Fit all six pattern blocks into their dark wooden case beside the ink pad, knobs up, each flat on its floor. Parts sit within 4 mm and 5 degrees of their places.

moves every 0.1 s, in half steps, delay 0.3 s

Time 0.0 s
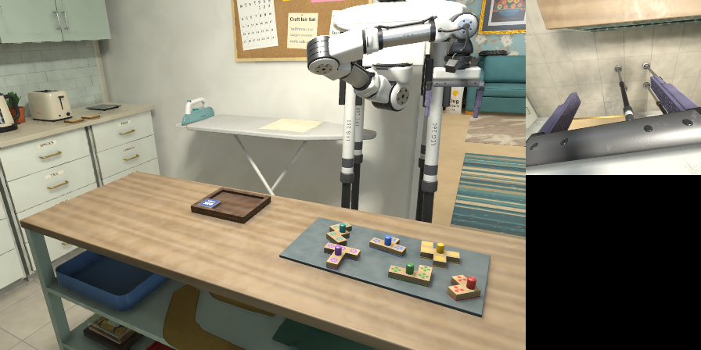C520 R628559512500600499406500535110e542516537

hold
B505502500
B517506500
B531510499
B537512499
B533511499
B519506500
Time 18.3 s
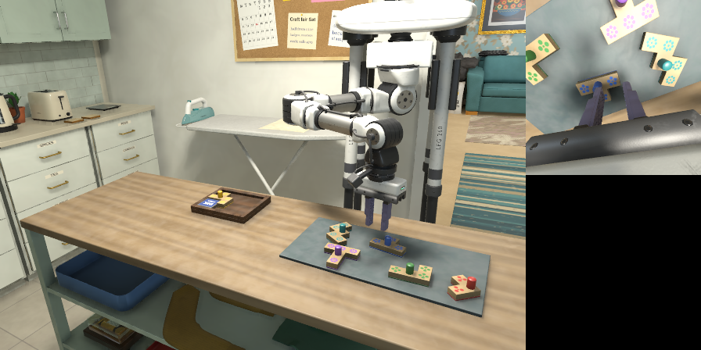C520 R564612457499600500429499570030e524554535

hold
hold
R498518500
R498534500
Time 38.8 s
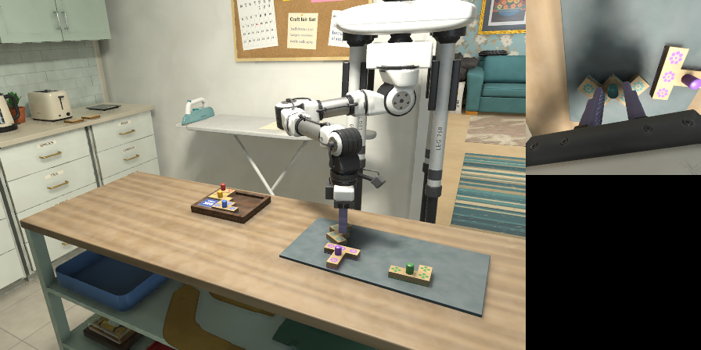C520 R546621470500600500480500402030e519562556

hold
R500496498
R500480498
R498462500e498472500
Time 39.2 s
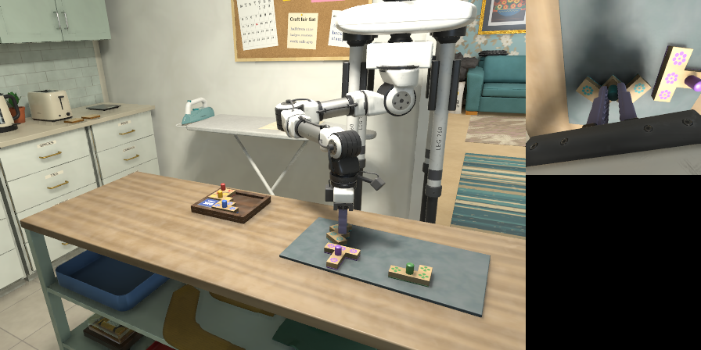C520 R546622470500600500480500402015e519563557

R495446505500506500500
R486440509500514500500
R471450518500528500500
R455462526500544500500
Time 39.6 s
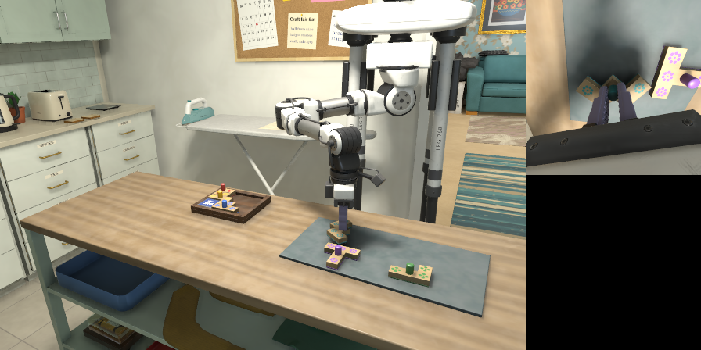C520 R546618470500600500480500402015e519561557

R437480541502562500500
R425494550502574500500e496490561
R416500554500584500500
R411500557500588500500
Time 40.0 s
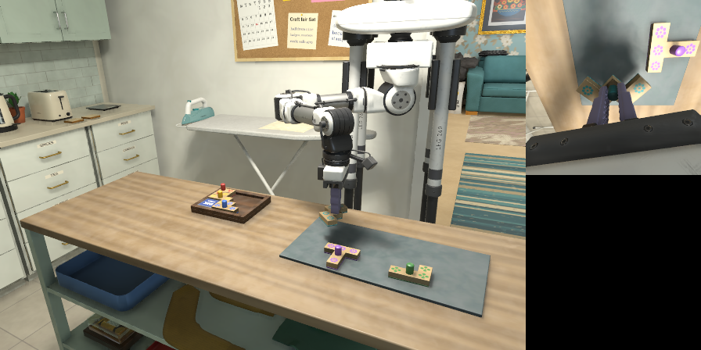C520 R542608473500600499466499406015e518556561

R410500559502590500500
R410500559501592502500e506496555
R410500559501592502500e507490551
R408500559500590502500e508494547
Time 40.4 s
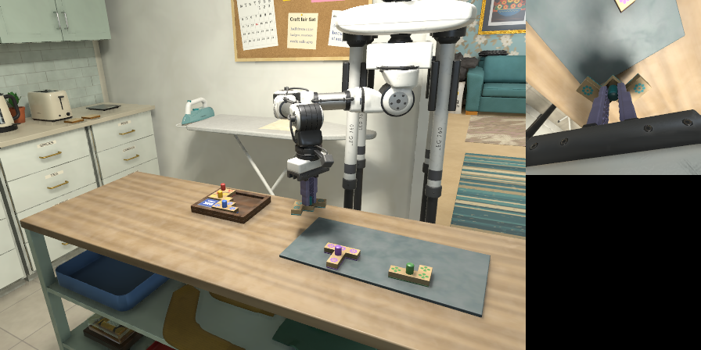C520 R525607483500600500422500438015e518555575

R408502559500590500500e508500543
R408502559500590500500
R410504559502592500500
R413508558501590502500e505500522
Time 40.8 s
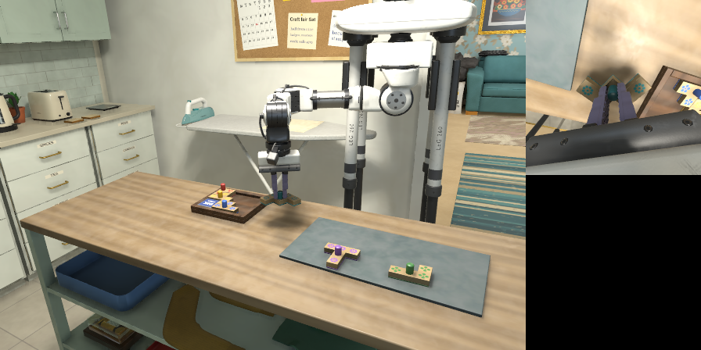C520 R504607497500600500400500507015e519555586

R420508551501580502500
R432508544501566502500
R453506532500548500500
R471506520500530500500
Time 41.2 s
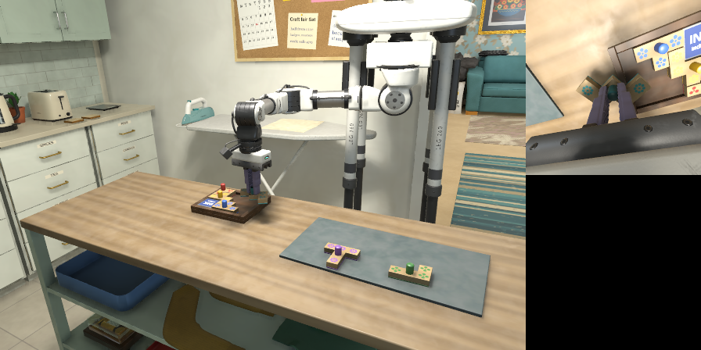C520 R485608509500600500426500567015e520555592

R486504509500514502500
hold
hold
hold
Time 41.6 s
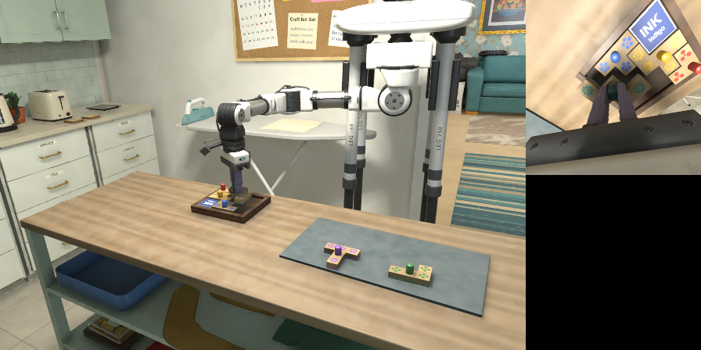C520 R474609516500600500455500589015e521557593

R504510501500500498500
R505518503
R505526503
R502526500e501508502
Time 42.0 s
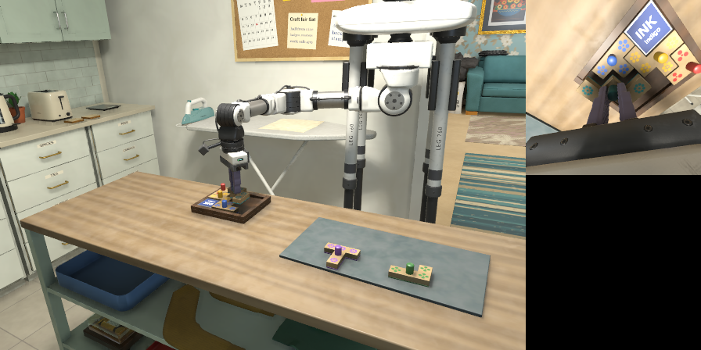C520 R474609516499600500457500590015e521557593

R500528500e501506502
R500526500
R498524500
R497518497
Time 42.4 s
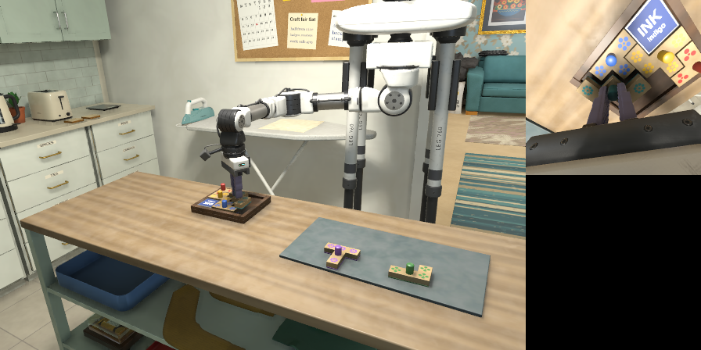C520 R474614517500600500457500590015e521559594

R497514497
R499510498
hold
hold
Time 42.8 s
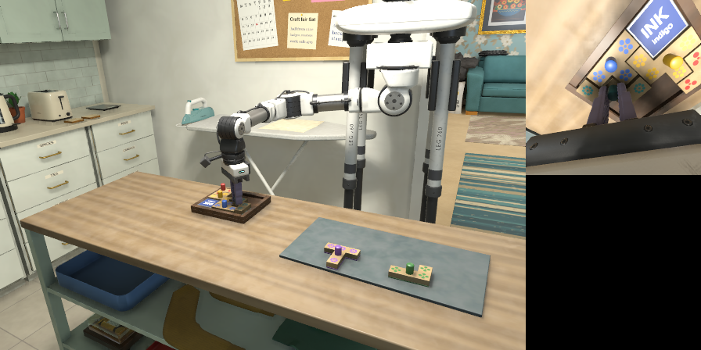C520 R474619517500600500457500590015e521561593

hold
R500502502500500500510
hold
hold
hold
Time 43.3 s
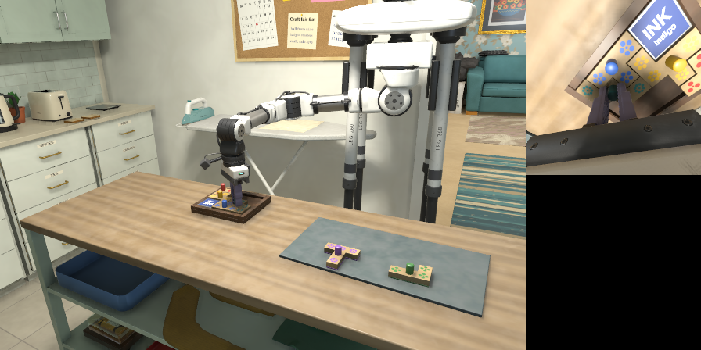C520 R474620516500600500457500590015e521562593

R498498500
R498478500
R500458498
R506452493
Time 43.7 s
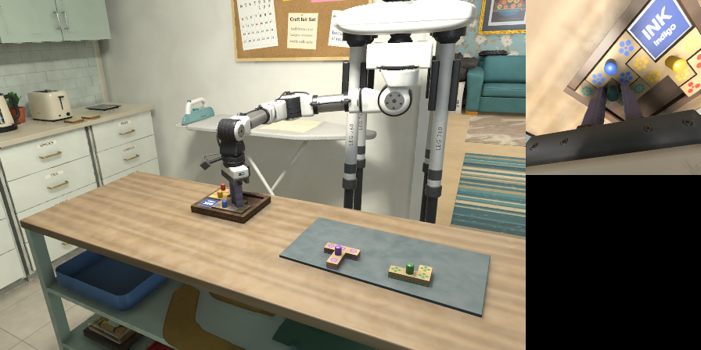C520 R474620517500600500457500590025e521562594

R513462487500502500505
R527476473500506500500e496486489
R542486460500508500500e495488485
R561494442500510500500e492494472
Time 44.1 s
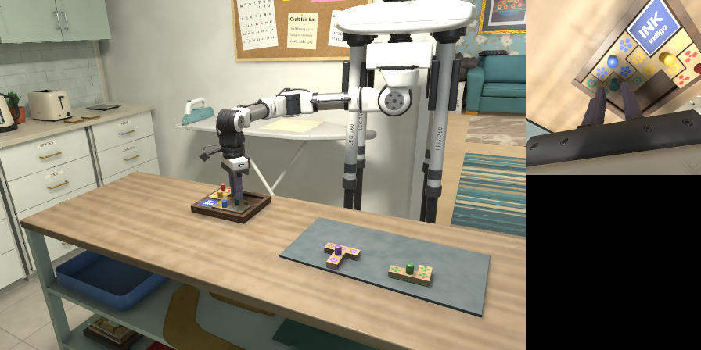C520 R474613516500600500457500590025e521559593

R574500429500514500500e492502465
R583500419500516500500e489502450
R587502416500516500500e490504444
R588498414500516500500e491500434
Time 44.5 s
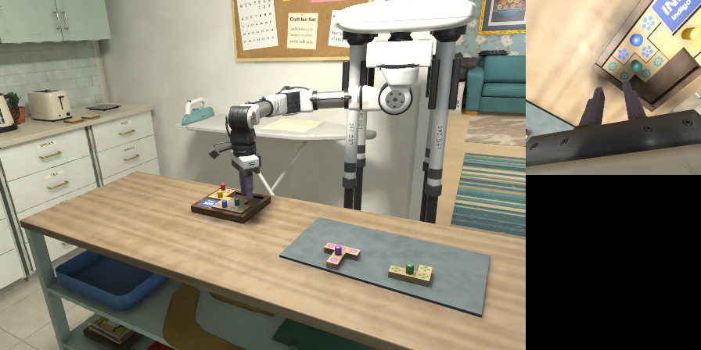C520 R485610506500600500463500593030e520557590

R588500414500516500500e493502433
R588502414500514498500e495500425
R588500414500514498500
R588500414500516500500
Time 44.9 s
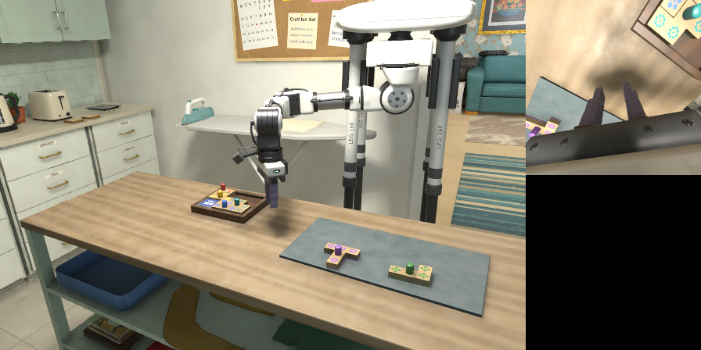C520 R503610489500600500475500597030e518557579

R590500414498516500500e507504417
R588500414498516500500e512500414
R588500414500516500500e517498409
R588502414500516500500e523496403
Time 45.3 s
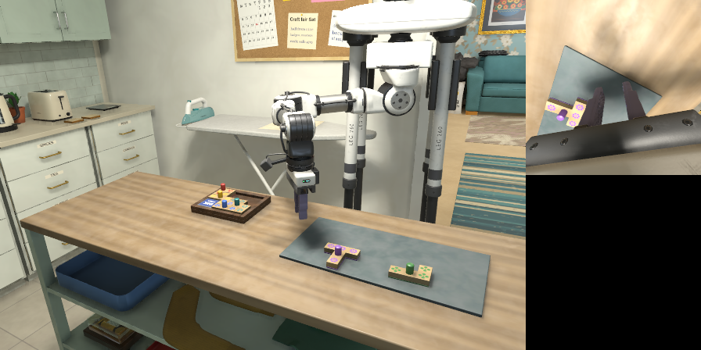C520 R521610471500600501486499599030e518557563

R588500414500514500500
R588500414500514502500
R588502414498516501500
R588506414498516500500e548502408
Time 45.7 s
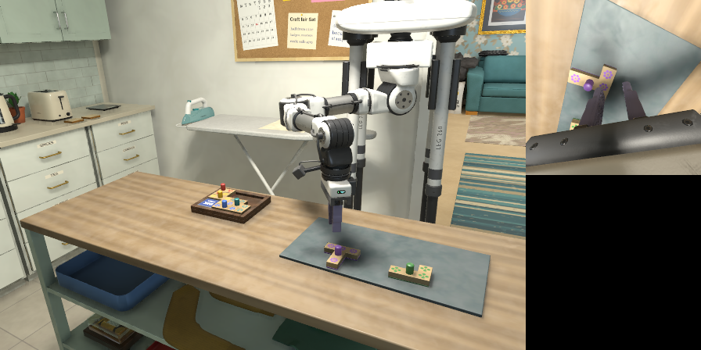C520 R538611455500600501496499600030e521557543

R585508415498516500500e554494410
R577510424500514500500
R566512437500512502500
R545510455
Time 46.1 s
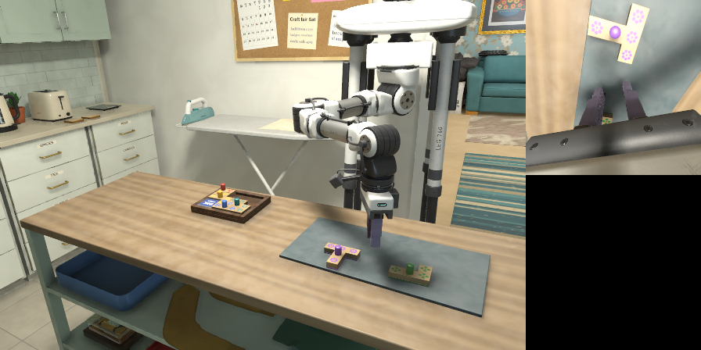C520 R559611435501600500508500600030e530558523

R527506471498504500500
R511502486
hold
hold
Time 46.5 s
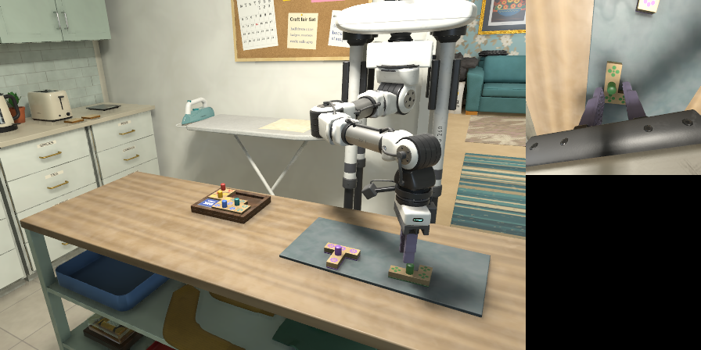C520 R571613423500600501515499599030e541558509

hold
R504520501
R506538501500500502500
R504544501e502516499
R500532500500500500470e500506502
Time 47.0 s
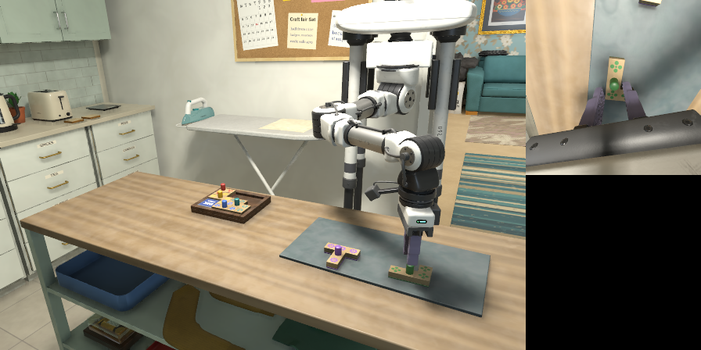C520 R572613422501600500516500599030e542558507

R500518500e500506502
hold
hold
hold
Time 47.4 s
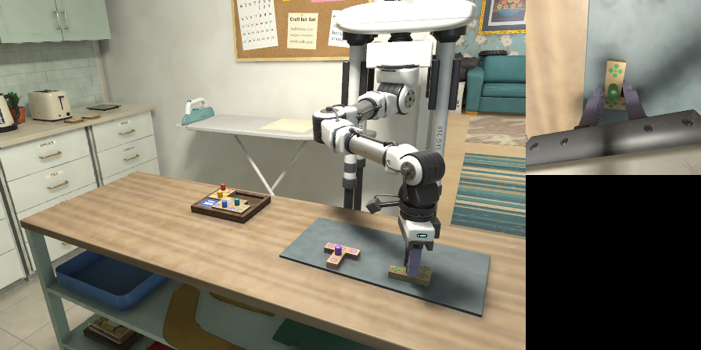C520 R573621422500600500516500599030e543561507

hold
R500496500
R500480500
R500462502
R494446507500496500500
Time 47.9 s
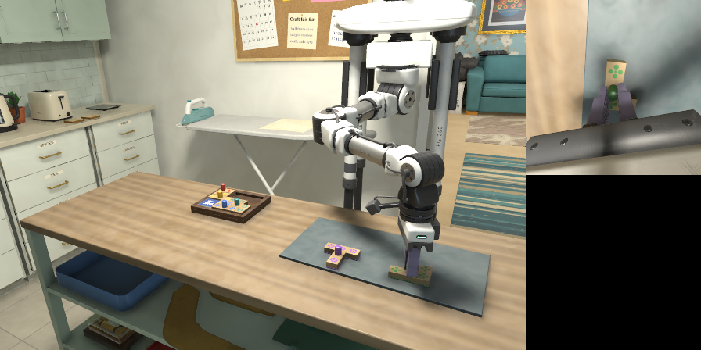C520 R573622422500600500516500599015e543562507

R489440514500490500500
R477448529500478500500
R462462547500464500500
R446482565500448498500e450486564
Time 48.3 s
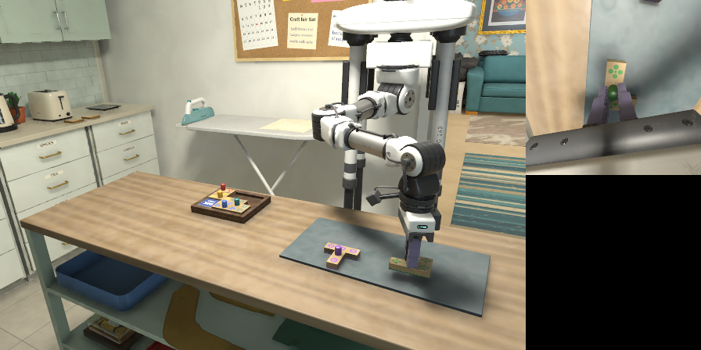C520 R573616422500600500516500599015e542559508

R436494580502438499500e444488583
R429500592502432499500
R424500595500428500500
R422500597500426498500
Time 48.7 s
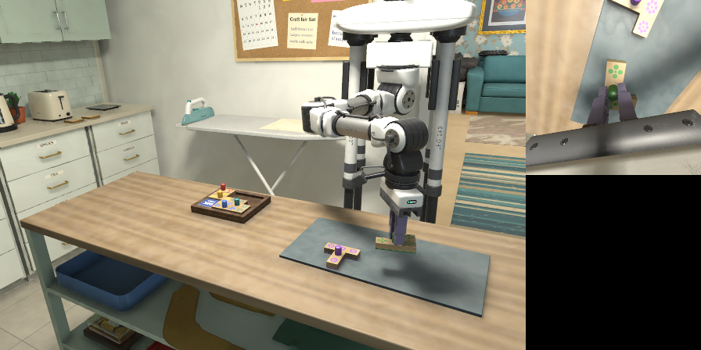C520 R567607430500600499496501600015e534555517

R422500597502424499500e461498606
R424500597502424500500
R424500597500424500500
R422498597500426498500e485502607
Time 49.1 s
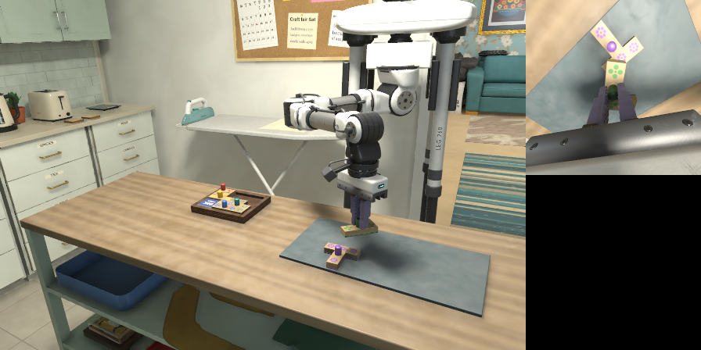C520 R549607451500600499443501582015e523556538

R422500597500426498500e492500607
R424500597500424500500e497498602
R424502597502424500500e503502601
R422498597502426500500e509502594
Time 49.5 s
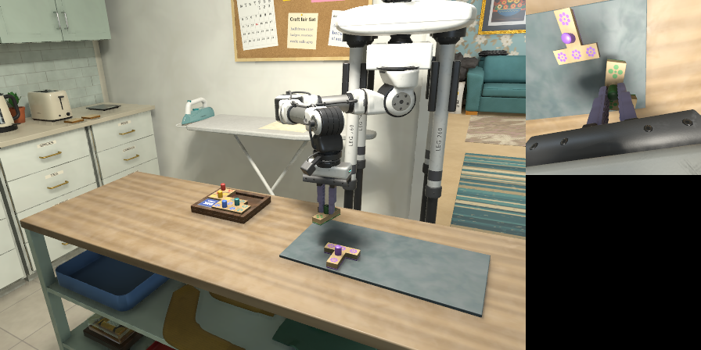C520 R535607469500600499411500546015e518556560

R422498595500426500500e514496591
R424502597500424500500
R422500597500424500500
R422500597500424500500
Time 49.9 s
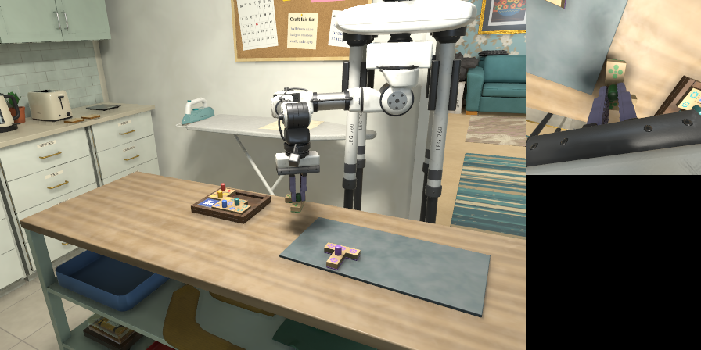C520 R519606489500600500400500494015e518556581

R424504597500424500500e525498569
R422506597500424500500e525496561
R425506593500426500500e524496555
R433508585500434500500e521500542
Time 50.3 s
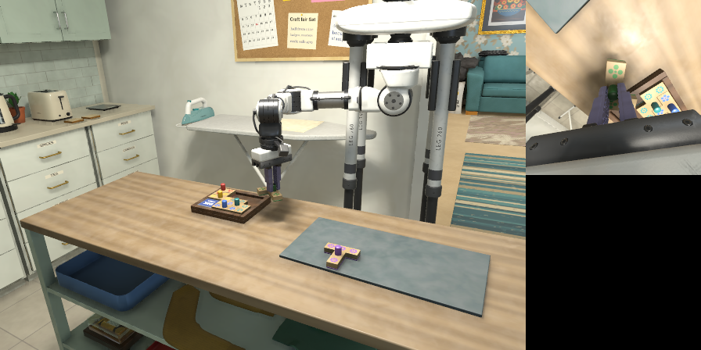C520 R500607512500600500422500438015e522558599

R442508571500444502500e517504533
R460508550500460502500e512502521
R476510533500474500500e506502512
R487502513
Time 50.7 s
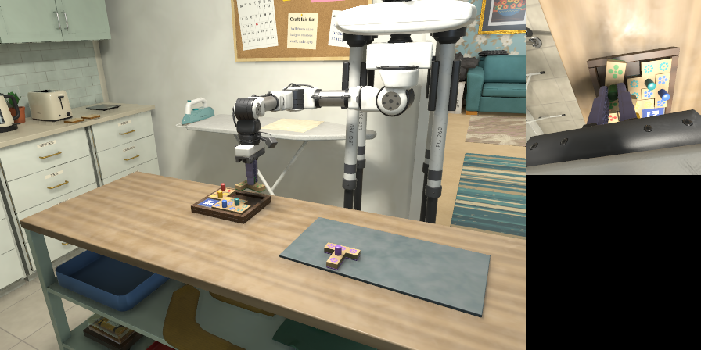C520 R485608531501600500462500407015e527557610

R495502505502496500500
hold
hold
R502516499
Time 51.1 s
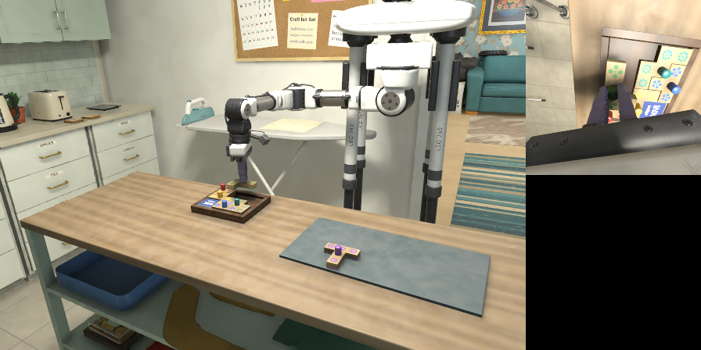C520 R478610538500600500482500402015e529557613

R503532497498500500500
R500540498
R498536500
R498530501
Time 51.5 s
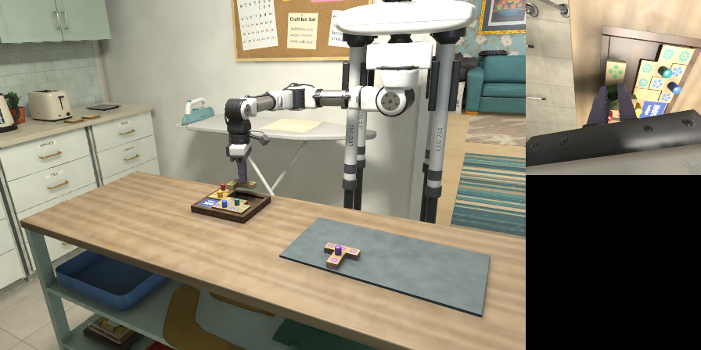C520 R478610539500600501483501401015e528558613

R498522501
R498514501
R500510502
hold
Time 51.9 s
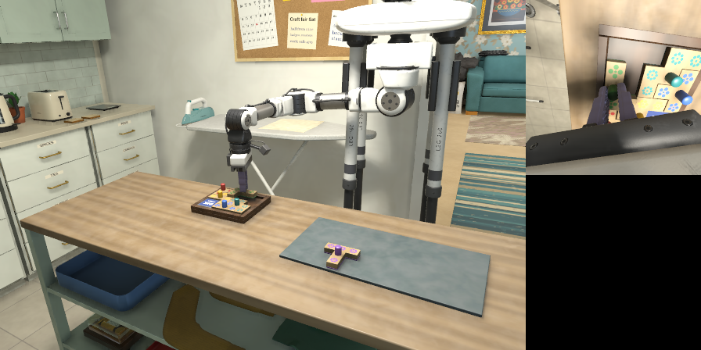C520 R478618538500600500483500401015e529562613

hold
hold
R500502500500500500510
hold
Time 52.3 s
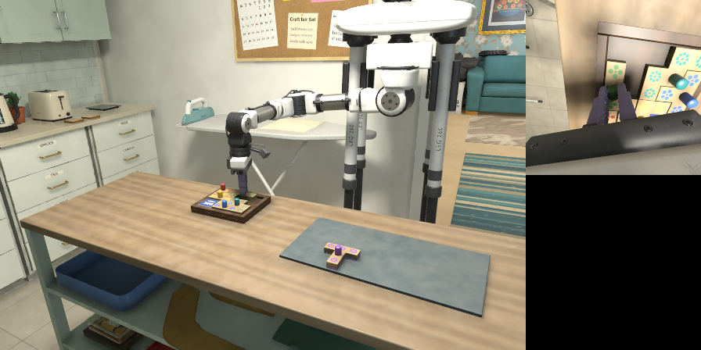C520 R478620538500600499483499401015e529564613

hold
hold
hold
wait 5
R500488500
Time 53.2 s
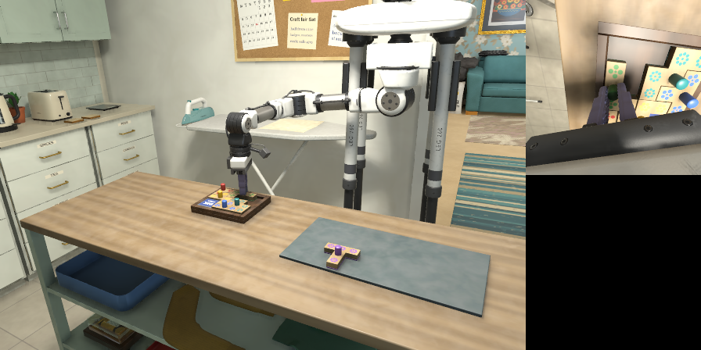C520 R478620539500600499483499401018e529564613

R500466500e498478500
R503454497e495468497
R506458491
R516470477500502498505
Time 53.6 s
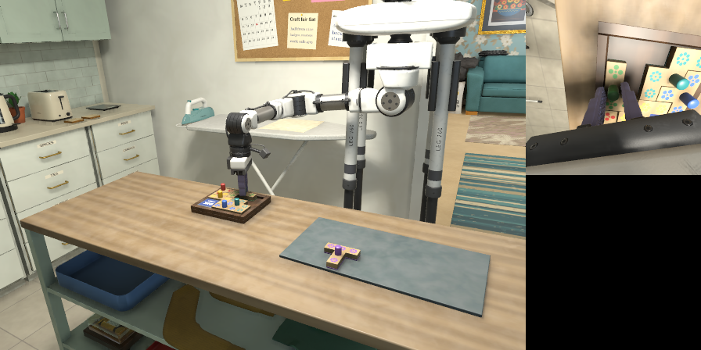C520 R478620539500600499483499401025e529563613

R525478456
R539490437500504500500
R550498417500504500500
R559500405500506500500e476498445
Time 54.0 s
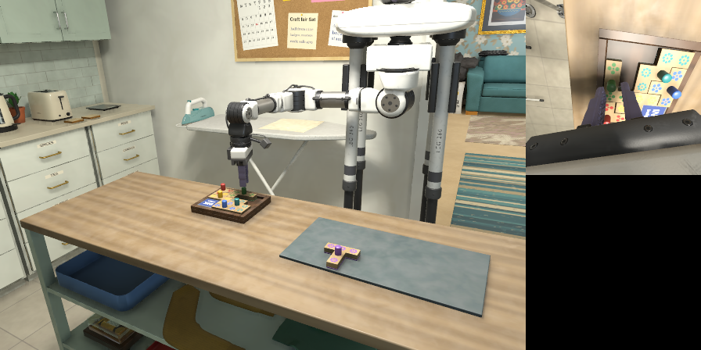C520 R479611536500600499483499402025e528558613

R565500396500506500500e473494432
R566500394500506500500e474498426
R568502393500506500500e475500420
R566500392500506500500
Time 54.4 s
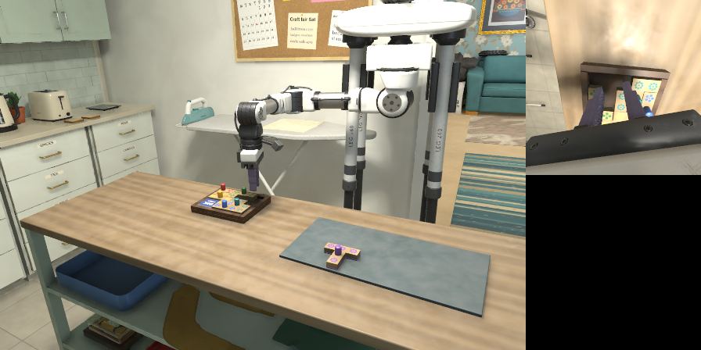C520 R489610520500600500480500402030e524558604

R566502394500506500500
R566498394500506500500
R566500394500506500500e493498400
R566502392500506500500e498492395
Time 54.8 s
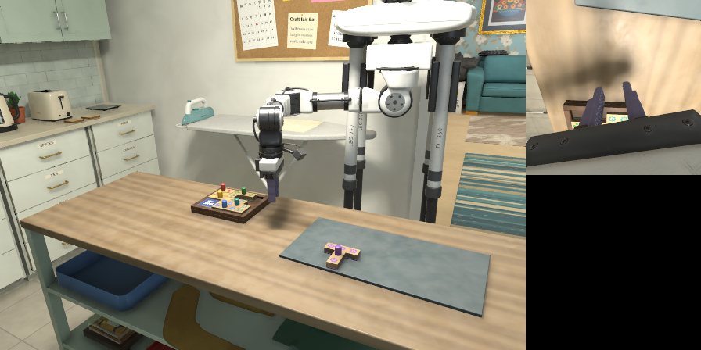C520 R502610501500600500476500403030e519558587

R566504392500506500500
R568506395498506500500
R566504394498506501500
R562510401500506502500e524496399
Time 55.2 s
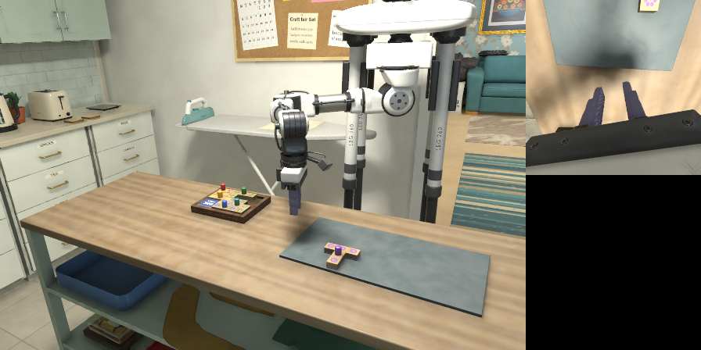C520 R516610479500600500471500404030e518557566

R555512412500504502500
R543510432498504500500
R527512455
R514506475
